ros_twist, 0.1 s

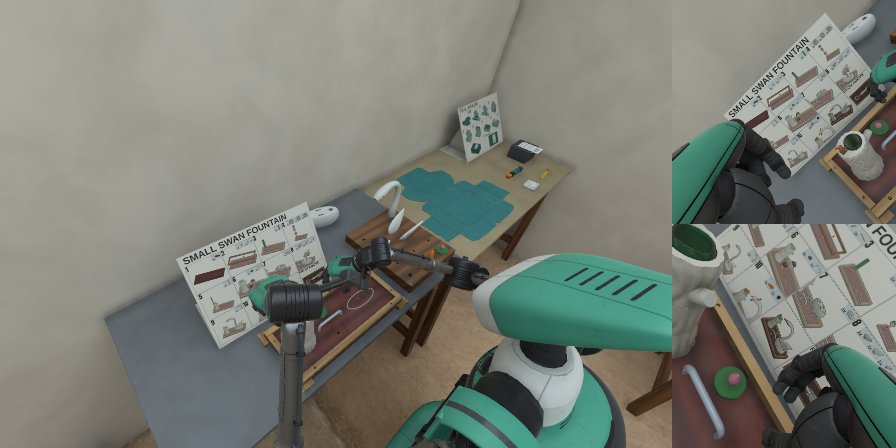R 568 64 69, 2 0 -100, 88 47 2, 33, tips 15 23 124, 24 71 126, 6 70 126, -10 40 66, -22 39 60. L 460 322 322, 0 -1 -100, -97 26 -1, 12, tips 15 -28 124, 15 -66 126, 7 -43 74, -10 -40 66, -21 -39 60. Base. Camera 151 506 889, 52 -53 -67, -68 -73 4

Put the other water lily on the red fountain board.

right_twist: {linear: {x: -0.052, y: -0.237, z: 0.013}, angular: {x: 0.00, y: 0.00, z: 0.00}}
right_gripper: {position: 0.033}
right_thumb: {thumb_x: 0.000, thumb_y: 0.000, thumb_z: 0.000}
right_index: {index_x: 0.000, index_y: 0.000, index_z: 0.000}
right_middle: {middle_x: 0.000, middle_y: 0.000, middle_z: 0.000}
right_ring: {ring_x: 0.000, ring_y: 0.000, ring_z: 0.000}
right_little: {little_x: 0.000, little_y: 0.000, little_z: 0.000}
left_twist: {linear: {x: 0.000, y: 0.000, z: 0.000}, angular: {x: 0.00, y: 0.00, z: 0.00}}
left_gripper: {position: 0.012}
left_thumb: {thumb_x: 0.000, thumb_y: 0.000, thumb_z: 0.000}
left_index: {index_x: 0.000, index_y: 0.000, index_z: 0.000}
left_middle: {middle_x: 0.000, middle_y: 0.000, middle_z: 0.000}
left_ring: {ring_x: 0.000, ring_y: 0.000, ring_z: 0.000}
left_little: {little_x: 0.000, little_y: 0.000, little_z: 0.000}
cmd_vel: {linear: {x: 0.000, y: 0.000}, angular: {z: 0.00}}
